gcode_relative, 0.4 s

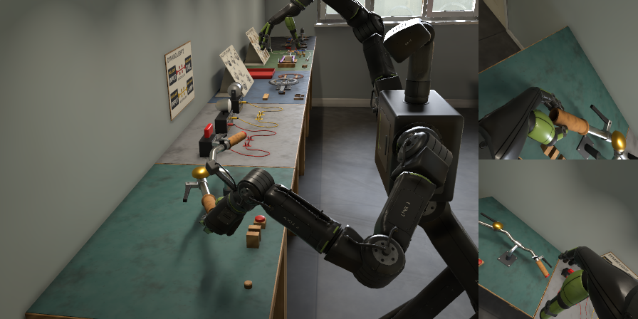R 404 -280 517, 0 0 -100, 100 0 0, 96, tips 15 -12 123, 21 106 124, 4 106 125, -13 107 122, -28 104 102. L 554 260 188, 27 -90 -34, -55 -44 71, 25, tips 15 -27 124, 24 -68 125, 6 -66 125, -10 -43 56, -22 -42 51. Base. Camera 340 1322 765, 12 -92 -37, -99 -12 -4

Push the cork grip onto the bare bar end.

T2 G91 G1 X0.4 Y-1.2 Z-6.3 A0.0 B0.0 C0.0 S10.5
